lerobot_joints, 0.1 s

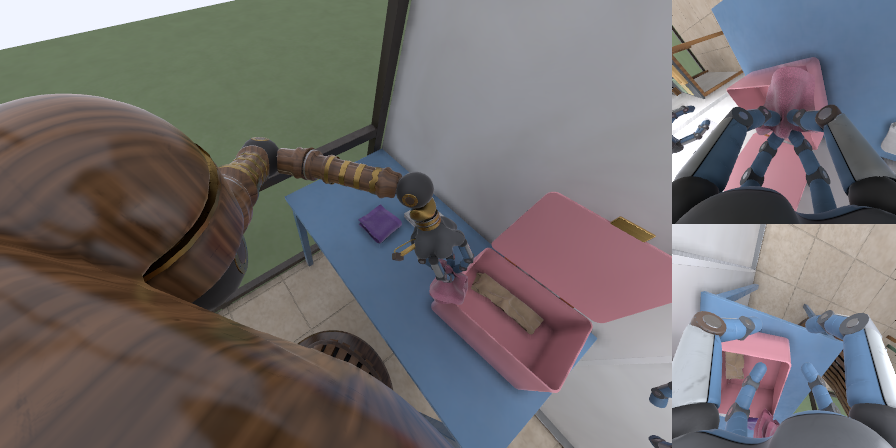R joints 102 103 -110 126 -91 67 67, 398 -580 1069, 0 0 -100, -71 71 0, 90, tips 0 -55 179, 54 0 179, 0 54 179, -54 0 179. L joints 46 63 -100 127 70 -61 2, 476 -81 1043, -2 -62 -78, -22 77 -61, 16, tips 0 20 179, 18 -3 178, -6 -16 176, -19 0 178. Torso joints 460. Base. Head 35 58. Camera 91 37 1686, 43 31 -85, 57 -82 0
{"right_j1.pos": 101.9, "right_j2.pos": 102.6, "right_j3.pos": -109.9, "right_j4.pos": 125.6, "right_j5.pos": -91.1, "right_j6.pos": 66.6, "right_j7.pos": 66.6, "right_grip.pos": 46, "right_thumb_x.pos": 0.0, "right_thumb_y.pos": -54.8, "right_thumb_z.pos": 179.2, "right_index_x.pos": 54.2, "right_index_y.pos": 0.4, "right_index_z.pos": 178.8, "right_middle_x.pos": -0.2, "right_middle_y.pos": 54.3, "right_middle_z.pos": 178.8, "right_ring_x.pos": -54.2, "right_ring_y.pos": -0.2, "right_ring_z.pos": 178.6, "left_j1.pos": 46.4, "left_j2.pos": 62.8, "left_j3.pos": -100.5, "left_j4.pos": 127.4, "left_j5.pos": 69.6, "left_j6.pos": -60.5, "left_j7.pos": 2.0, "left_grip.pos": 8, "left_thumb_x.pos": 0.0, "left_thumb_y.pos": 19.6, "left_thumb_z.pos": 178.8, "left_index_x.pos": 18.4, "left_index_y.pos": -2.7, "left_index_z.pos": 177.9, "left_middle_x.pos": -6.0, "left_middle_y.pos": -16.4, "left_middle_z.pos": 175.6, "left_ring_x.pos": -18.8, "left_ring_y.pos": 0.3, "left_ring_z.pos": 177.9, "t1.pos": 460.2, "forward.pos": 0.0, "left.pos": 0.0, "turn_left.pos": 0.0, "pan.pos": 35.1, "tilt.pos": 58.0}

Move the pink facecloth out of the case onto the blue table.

{"right_j1.pos": 101.9, "right_j2.pos": 102.6, "right_j3.pos": -109.9, "right_j4.pos": 125.6, "right_j5.pos": -91.2, "right_j6.pos": 66.6, "right_j7.pos": 66.6, "right_grip.pos": 46, "right_thumb_x.pos": 0.0, "right_thumb_y.pos": -54.8, "right_thumb_z.pos": 179.2, "right_index_x.pos": 54.6, "right_index_y.pos": 0.4, "right_index_z.pos": 178.9, "right_middle_x.pos": -0.2, "right_middle_y.pos": 54.6, "right_middle_z.pos": 178.9, "right_ring_x.pos": -54.6, "right_ring_y.pos": -0.2, "right_ring_z.pos": 178.7, "left_j1.pos": 48.8, "left_j2.pos": 63.4, "left_j3.pos": -102.5, "left_j4.pos": 127.9, "left_j5.pos": 70.0, "left_j6.pos": -57.6, "left_j7.pos": -6.6, "left_grip.pos": 1, "left_thumb_x.pos": 0.0, "left_thumb_y.pos": 14.1, "left_thumb_z.pos": 175.8, "left_index_x.pos": 11.9, "left_index_y.pos": 0.3, "left_index_z.pos": 174.9, "left_middle_x.pos": 0.0, "left_middle_y.pos": -13.4, "left_middle_z.pos": 174.6, "left_ring_x.pos": -12.3, "left_ring_y.pos": 0.3, "left_ring_z.pos": 174.9, "t1.pos": 460.4, "forward.pos": 0.0, "left.pos": 0.0, "turn_left.pos": 0.0, "pan.pos": 35.0, "tilt.pos": 58.0}
